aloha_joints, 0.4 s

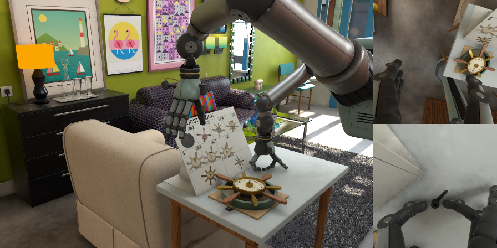R joints 85 30 -123 92 -58 -5 -82, 494 -201 1, -4 -4 -100, -59 -81 5, 27, tips 0 -23 129, 23 102 129, 0 22 131, -23 101 131. L joints 146 52 -142 111 -76 28 -128, 478 365 351, 0 0 -100, 9 -100 0, 126, tips 0 76 145, 23 -74 147, 0 -74 147, -23 -74 147. Torso joints 805. Base. Camera -109 1091 640, 61 -74 -29, -77 -64 1
[2.556, 0.902, -2.476, 1.929, -1.333, 0.489, -2.228, 1.00, 0.000, 0.076, 0.145, 0.023, -0.074, 0.147, 0.000, -0.074, 0.147, -0.023, -0.074, 0.147, 1.483, 0.523, -2.138, 1.598, -1.011, -0.082, -1.437, 0.22, 0.000, -0.023, 0.129, 0.023, 0.102, 0.129, 0.000, 0.022, 0.131, -0.023, 0.101, 0.131, 0.805, 0.000, 0.000, 0.000]

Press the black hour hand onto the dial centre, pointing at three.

[2.555, 0.901, -2.476, 1.928, -1.332, 0.490, -2.228, 1.00, 0.000, 0.076, 0.145, 0.023, -0.074, 0.147, 0.000, -0.074, 0.147, -0.023, -0.074, 0.147, 1.482, 0.524, -2.139, 1.597, -1.011, -0.083, -1.438, 0.16, 0.000, -0.019, 0.129, 0.023, 0.103, 0.130, 0.000, 0.017, 0.131, -0.023, 0.104, 0.128, 0.805, 0.000, 0.000, 0.000]
